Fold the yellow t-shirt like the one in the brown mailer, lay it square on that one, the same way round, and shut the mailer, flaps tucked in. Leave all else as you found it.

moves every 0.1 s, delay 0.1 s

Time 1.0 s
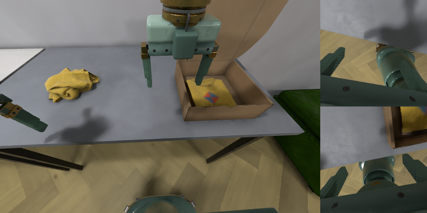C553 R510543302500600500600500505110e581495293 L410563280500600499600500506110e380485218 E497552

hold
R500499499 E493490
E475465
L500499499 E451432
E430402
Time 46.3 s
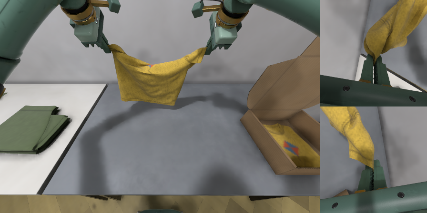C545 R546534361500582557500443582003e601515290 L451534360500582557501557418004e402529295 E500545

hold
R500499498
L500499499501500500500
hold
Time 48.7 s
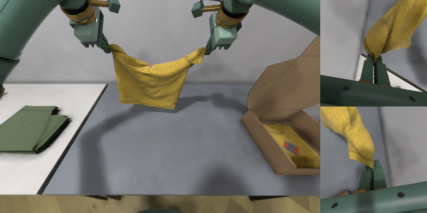C545 R546534361500582557500443582003e600515290 L451534360500582557501557418004e402529294 E500545

R501502518 L499503519
R501504524 L499505524
R501504524 L499504524
R501502523 L499503522
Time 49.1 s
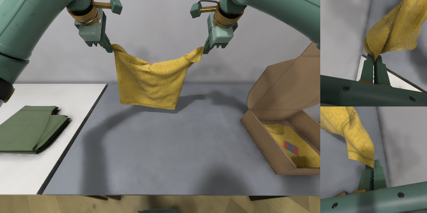C545 R547535369500582557500443582003e596517293 L451536368500582557501557418004e407531297 E500545

R501501522 L499503522
R501502522 L499504523
R501503523 L498504523
R501503523 L498503523
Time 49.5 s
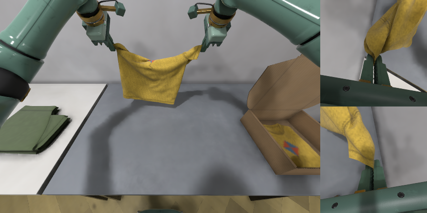C545 R547536378500582557500443582003e589519297 L450538378500582557501557418004e413532300 E500545

R501503521 L499504521
R500508510 L500509510
R500515498 L500515498
R500518491 L500517492
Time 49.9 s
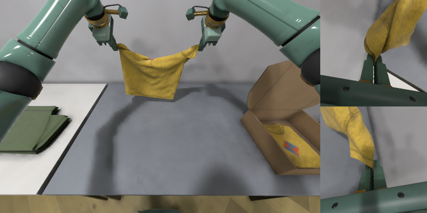C545 R547541385500582558500442582003e587521298 L450542384500582557501557418004e415534301 E500545

R501518491 L500518491
R500519491 L500519492
R500519491 L500519491
R500516488499499500500 L500517488499500500500
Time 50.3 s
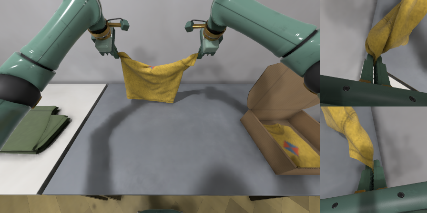C545 R547548382500582558500442582003e592526297 L450550381500582558501558418004e410541299 E500545

R500514485498499500500 L500514485498500500500e492512496
R501514484498500500500 L500513484498500500500
R500514484497500500500 L500514484498500500500
R500514484 L500514484498500500500
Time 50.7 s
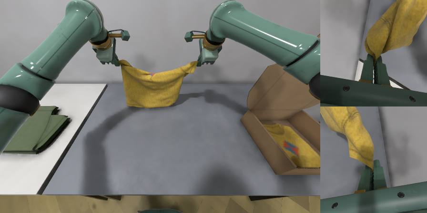C545 R548555376500583556499444583003e597528296 L450556375500583556501556417004e406545297 E500545

R500513483498500500500 L500514484497500500500
R501513483498500500500 L500513484497500500500
R500513484497500500500 L500514484
R500514484497500500500 L500514484498500500500
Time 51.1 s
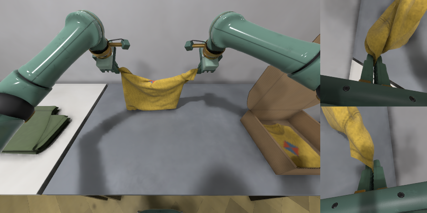C545 R547561369500585553499447585003e600530294 L450563368500585553501553415004e402548295 E500545

R500514484498500500500 L500513484497500500500
R501513483498500500500 L500513483
R501513483498500500500 L501514483498500500500
R500513484498500500500 L500514484498500500500
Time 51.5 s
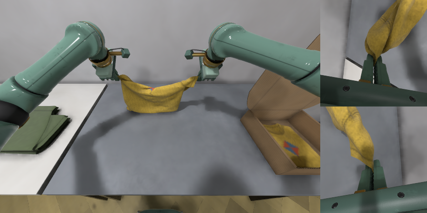C545 R548567362500587550499450587003e604533292 L450569361500586550501550414004e398551292 E500545

R500514484497500500500 L500514485497500500500
R500514484 L500513484497500500500
R500512485498500500500 L500512485
R500507490 L500508490
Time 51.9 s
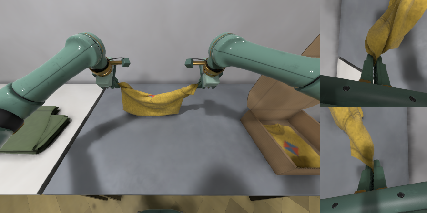C545 R548573355500588547499453588003e607535290 L450575355500588547501547412004e395553289 E500545

L500503496
hold
hold
hold
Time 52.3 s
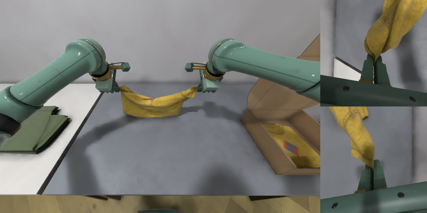C545 R548574355500588547499453588003e607535290 L450576354500588547501547412004e395553289 E500545

L500499499500500500500
R500500499
R500504495499500500500 L500503495499500500500
R500509489498500500500 L500509489498500500500
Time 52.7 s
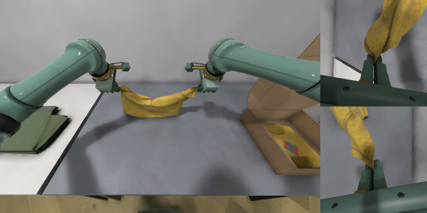C545 R548575354500589546499454589003e607535289 L450576353500589546501546411004e395553289 E500545

R500512484498500500500 L500513485498500500500
R501514483498500500500 L500514484498500500500
R501514483497500500500 L500514483498500500500
R500514484 L501513484498500500500
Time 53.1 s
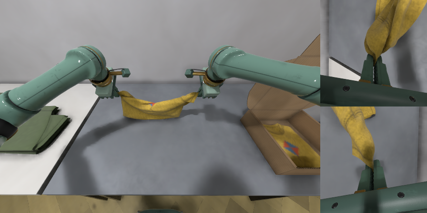C545 R548580348500590544499456590003e610537288 L450582347500590544501544410004e392556286 E500545

R500513484498500500500 L500514484497500500500
R500513483497500500500 L500514483497500500500
R500514483497500500500 L500513483497500500500
R500514483497500500500 L500513483497500500500
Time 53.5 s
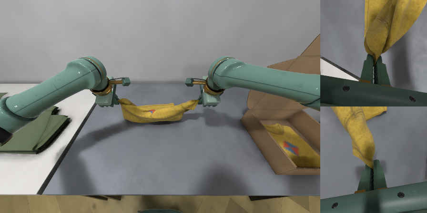C545 R548586341500591541499459591003e612539286 L450588340500591540501540409004e389557284 E500545

R501513483497500500500 L500514483497501500500
R501513483497500500500 L500514483497501500500
R500513482497500500500 L500514483497500500500
R500513483497500500500 L500513484497500500500e497508495
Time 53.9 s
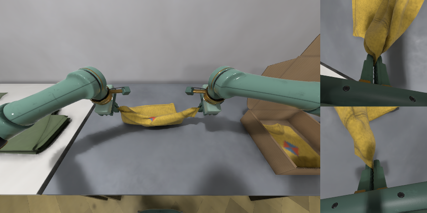C545 R548592334500593537499463593003e613541284 L450594333500593537501537407004e387559281 E500545

R500513483497500500500 L501513483497500500500
R500514483497500500500 L500514483497500500500
R500514483497500500500 L500513483497500500500
R500514483497500500500 L500514483497500500500
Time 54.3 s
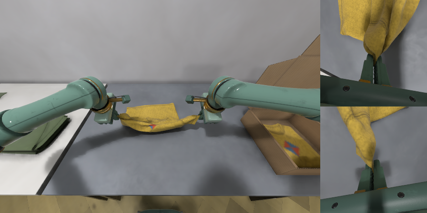C545 R548597328500594534499466594003e615543283 L450599327500594533501533406004e386562278 E500545

R500513483497500500500 L500514483497500500500
R501513483497500500500 L500514483497500500500
R501513483497500500500 L500513484497500500500
R500513483497500500500 L500513483497500501500
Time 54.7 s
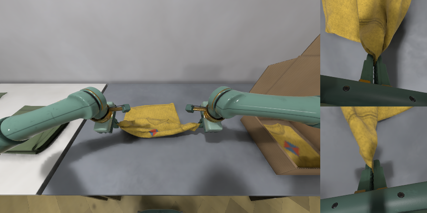C545 R548604320500596530500470596003e616546282 L450605319500596529501529404004e384564275 E500545

R500514483497500500500 L500514483497500500500
R500513483497500500500 L500514483497500500500
R500512483497500500500 L500512484497500500500
R500509485497500500500 L500509486497500500500
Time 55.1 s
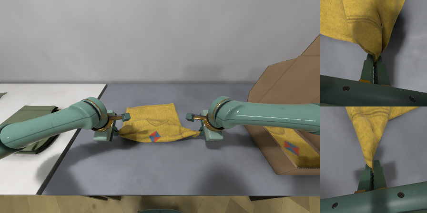C545 R548609313500597526499474597003e617549280 L450611312500597526501526403004e383566273 E500545

R500507487497500500500 L501507487497500500500
R500507487496500500500 L501507487497500500500
R500507487496500500500 L500507487497500500500
R500507487497500500500 L500507487496500500500
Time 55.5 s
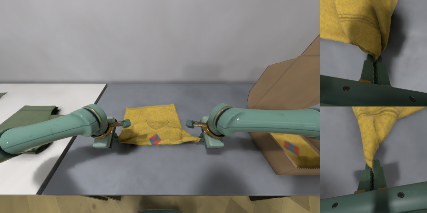C545 R548612308500598522500478598003e617550280 L451614307500598522501522402004e382567271 E500545

R500507487497500500500 L500507487496500500500
R501507487497500500500 L500507487497500500500
R500505490 L500505490498500500500
R500502495499500500500
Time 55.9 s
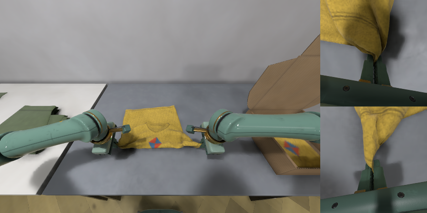C545 R548616303500598518500482598003e618551279 L451617302500598518501518402004e382568270 E500545

hold
L500500500
R500499500
hold
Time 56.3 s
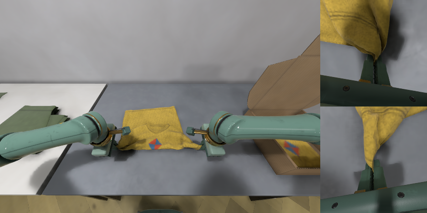C545 R548616303500598518500482598003e618551279 L451617302500599517501517402004e382568270 E500545

hold
R500500500 L500500500
hold
R500500500
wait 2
R500500500500500500510 L500501500500500500510
R500502500500500500519 L500502500500500500518
R500503499 L500503499
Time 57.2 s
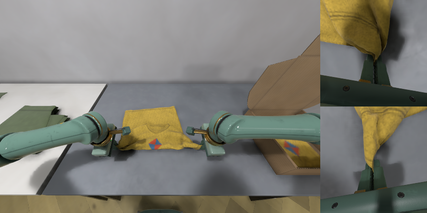C545 R548616303500598518500482598018e618552279 L451618302500598517501517402021e382569270 E500545

R500502499500500500511 L500502499500500500511
R500502499 L500502500
R500501500500500500503 L499501500500500500503
R503495501 L497495500
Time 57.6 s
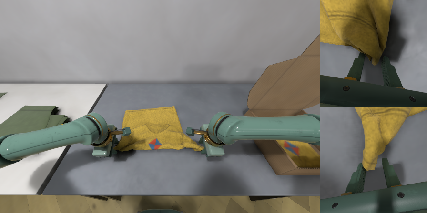C545 R548617303500598517500483598036e617552279 L450619302500599517501517401036e382569269 E500545

R506488502500500500504 L494489501500500500504
R508485501 L492485502
R508485501500500500504 L492485501500500500504
R508485502 L492485502
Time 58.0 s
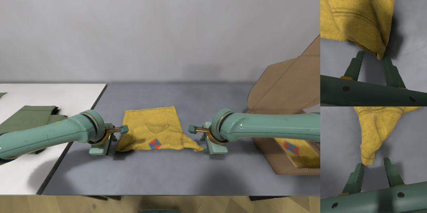C545 R550613303500598517500483598044e620549277 L448614303500599517501517402044e379565269 E500545

R507484503499500500509 L492484503500500500509
R501479508497500500500 L496478510498500500500
R494474514496500500510 L499473518495500500510
R489471518495500500500 L502471523494500500500
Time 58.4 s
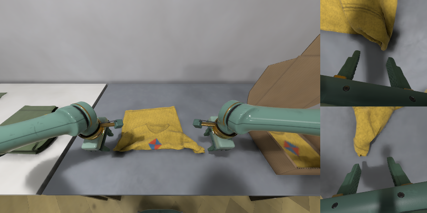C545 R551603307500599514500486599063e620544278 L446605307500599514501514401063e379559272 E500545

R489471519494500499509 L502470524494500500510
R489470518494500499500 L502470523494500500500
R490470517494500500510 L501470523494500500509
R490471517494500500500 L501470523494500500500e514484518
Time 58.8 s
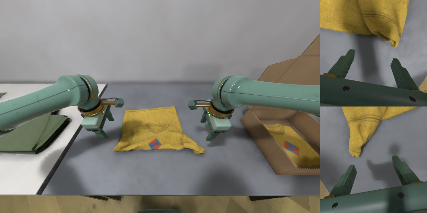C545 R547592314500600507499493600082e613535285 L446594316500600506501506400082e384551280 E500545

R490473516494500500500 L501472521495500500500e513484516
R493482510 L501482513497500500500
hold
hold
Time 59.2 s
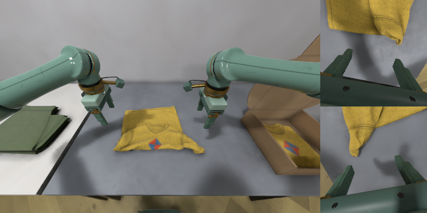C545 R544583319500600500499500600082e609530288 L447585323500600500501500400082e388546284 E500545

hold
hold
hold
hold
R501500500
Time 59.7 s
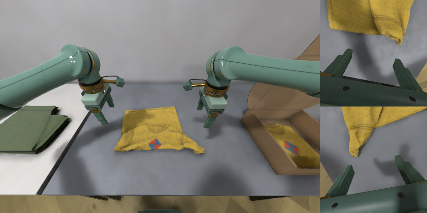C545 R544583319500600500499500600082e609531288 L447585323500600500501500400082e388547284 E500545

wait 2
R500500499
hold
R494506501500503500492 L507506501500499500493
R484518504500509500500 L518518504500496500500
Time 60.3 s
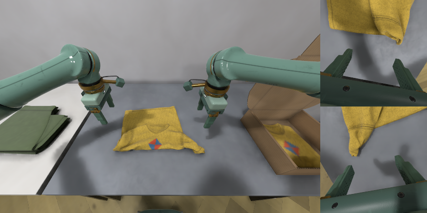C545 R544584319500600500500500600080e608531288 L447585323500600500501500400082e388547285 E500545

R477527506500513500493 L526527507500493500487
R474529507500514500500 L529529508500493500500
R474529507501514500492 L529529507500493499492
R474529507501515500500 L529529506501493499500
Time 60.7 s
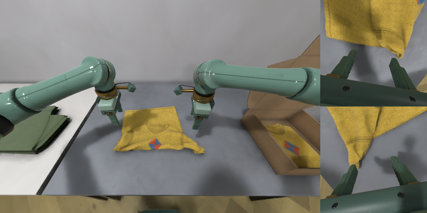C545 R533596322501600500520500598059e599536295 L459598326500600499511499401059e397554290 E500545

R474529507501515501492 L529529507501493500493
R474529507501514501500 L530529507500493500500e527522508
R480527505501511500500 L524527505500494500500
R490523502 L511524502
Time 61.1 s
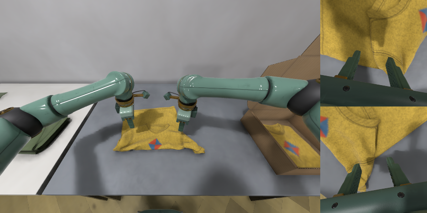C545 R524607325500600500537500593051e589543299 L470609328500600499520499402052e408562294 E500545

R497521500 L502522500
R500521500 L500521500
R500517500500500501500 L501518500
R500510499 L500511500
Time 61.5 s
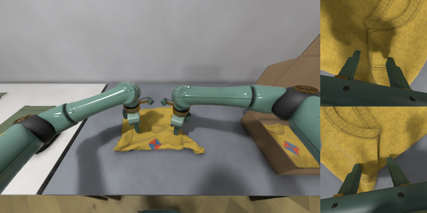C545 R523617326500600500540500592051e588549299 L471619329500600499521499402052e409568292 E500545

R500504499 L500504499
R500503499 L499503499
R500504500 L500503500
R500504500 L500504500
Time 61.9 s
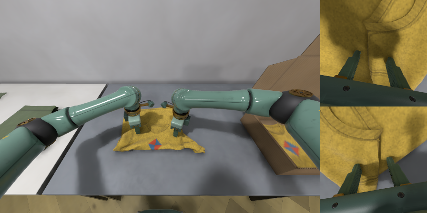C545 R523619326500600500540500592051e588550299 L471621329500600499521499402052e409570292 E500545

hold
R500501499
hold
hold
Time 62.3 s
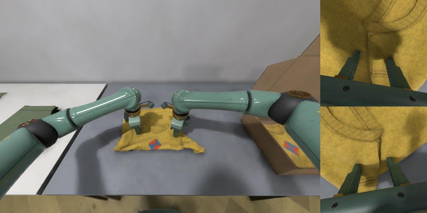C545 R523620326500600500540500592051e588550299 L471622329500600499521499402052e409570291 E500545

hold
hold
R500499500500500500492 L500500500501500500494
hold
hold
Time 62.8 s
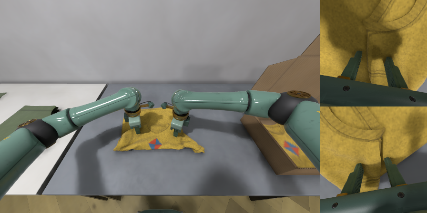C545 R523620326500600500540500592043e588550299 L471622329500600500521500402046e409570291 E500545

R500500499
R500500499501500500495 L500500499500500500494
hold
R500500500500500500500
R500500500500500500493 L500499500500500500490
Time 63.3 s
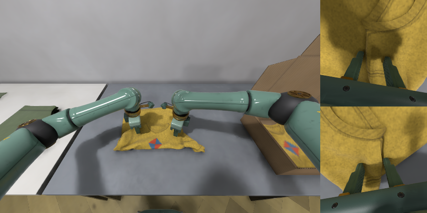C545 R523620326500600500540500592039e588550299 L471622329500600500521500402040e409570291 E500545

L500499500500500500490
L500499500500500500504
R500500500500500500495 L500500500500500500497
hold
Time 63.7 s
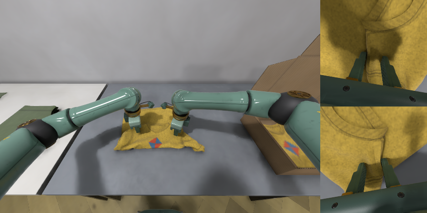C545 R523620326500600500540500592027e588550299 L471622329500600500521500402032e409570291 E500545

hold
hold
R500500499500500500493 L500499499500500500492
hold
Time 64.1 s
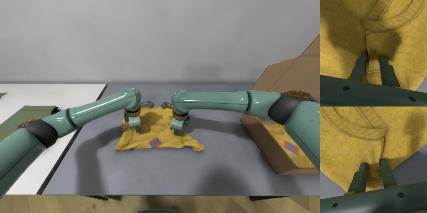C545 R522620326500600500540500592020e588550299 L471622329500600500521500402019e409570291 E500545

L500500500500500500503
L500500500
hold
hold
R500499500500500500503
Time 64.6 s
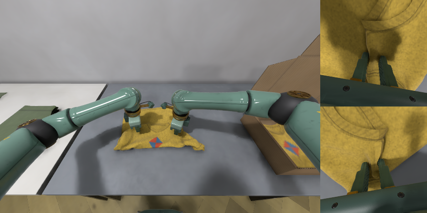C545 R522620326500600500540500592020e588550299 L471622329500600500521500402022e409570291 E500545

hold
R500500500500500500497
hold
hold
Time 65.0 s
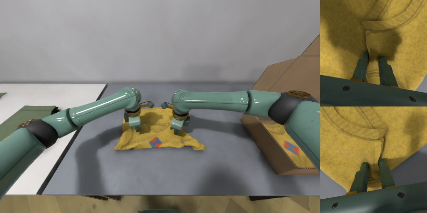C545 R522620326500600500540500592020e588550299 L471622329500600500521500402022e409570291 E500545

hold
R500500499500500500495 L500500499500500500492
hold
hold
L500499500
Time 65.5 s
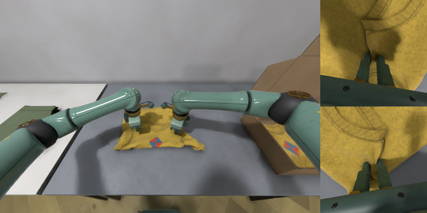C545 R522620326500600500540500592015e588550299 L471622329500600500521500402014e409570291 E500545

R500500500500500500495 L500499500500500500496
hold
hold
hold
R500500500501500500496 L500500500500500500496
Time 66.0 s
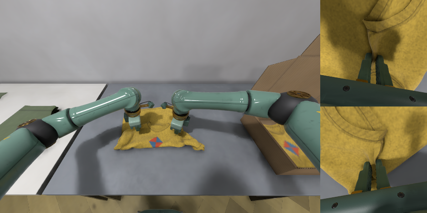C545 R522620326500600500540500592011e588550299 L471622329500600500521500402010e409570291 E500545

hold
R501500500 L500500500500500500504
hold
L500499499500500500495
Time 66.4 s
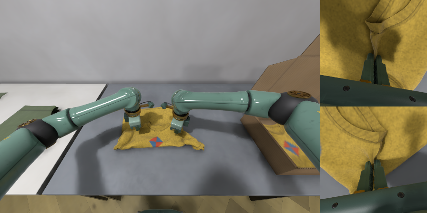C545 R523620326500600500540500592005e588550299 L471622329500600500521500402005e409570292 E500545

hold
hold
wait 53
R500495498500497500500 L499494498500501500500
R500489497500494500500 L499488496500502500500
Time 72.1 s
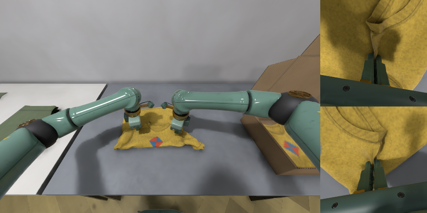C545 R523620326500600500540500592005e588550299 L471621329500600500521500402002e409570292 E500545

R500485496500492500500 L499485494500503500500
R500484496500492500500 L500485493500503500500
R500485496500492500500 L500485494500503500500
R500485496500492500500 L499485494500504500500
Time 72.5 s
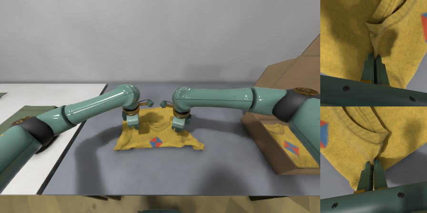C545 R523614324500600501529500596005e589547299 L471615327500600500517500401002e407566292 E500545

R500485493499493499500 L498485492500504500500
R500484491499494499500 L498484489500503500500
R499484490500494500500 L499484487500503500500
R499484490500495500500 L499484487500503501500
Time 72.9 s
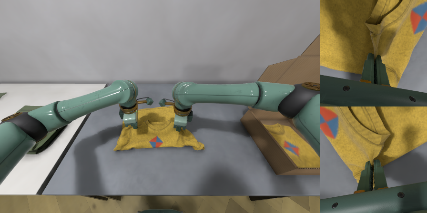C545 R522607321500600500518500598005e590543299 L470608323501600501512501401002e404562292 E500545

R499484491500495500500 L499484487499503501500e495492500
R499484490500495500500 L498483488499503500500
R500484490500494500500 L498484488499504500500
R500483490500494500500 L499484488500504500500
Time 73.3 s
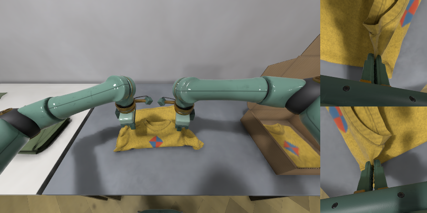C545 R522601317500600501512500599005e591538299 L470602318500600500508500400002e402558293 E500545

R499483491500494500500 L499484488500503500500
R499484491499495500500 L498484487500503500500
R499484490499495500500 L498484487500503500500
R500485491500495500500 L499485489500503500500
